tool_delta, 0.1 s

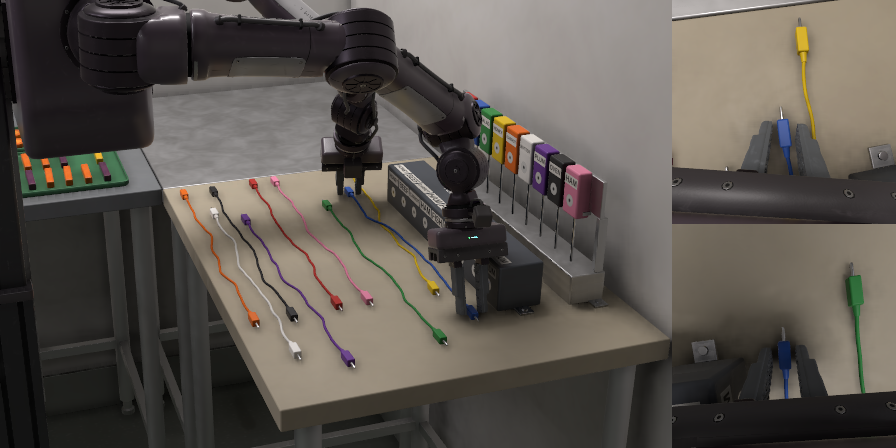R 207 796 1507, 8 95 -30, -96 -1 -27, 23. L 26 795 1987, -3 88 47, 100 0 8, 23. Base. Camera 812, 0 40 92, 100 0 0

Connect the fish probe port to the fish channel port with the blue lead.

R500500500500500500477 L500500500500500500477 B500500500
